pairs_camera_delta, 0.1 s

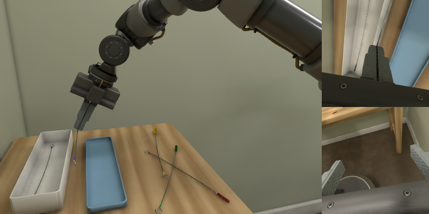R 554 -139 849, -79 61 -7, -27 -24 93, 110. L -208 44 656, -46 87 15, 85 39 36, 1. Camera 349, 0 -96 -30

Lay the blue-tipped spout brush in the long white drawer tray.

R: position x=+0 y=+0 z=+0 | L: position x=-44 y=+11 z=-23 rotation rx=-2.0 ry=-1.6 rz=+6.8 grip=+1
